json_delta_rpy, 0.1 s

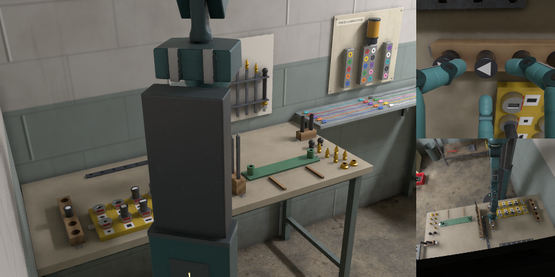R 521 223 103, 0 0 -100, -98 -20 0, 54, tips 0 -35 152, 30 17 152, -31 18 152. Base. Camera -1087 -334 990, 87 25 -42, 26 -96 -3

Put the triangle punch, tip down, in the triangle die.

{"arm": {"grip": 0.37}}
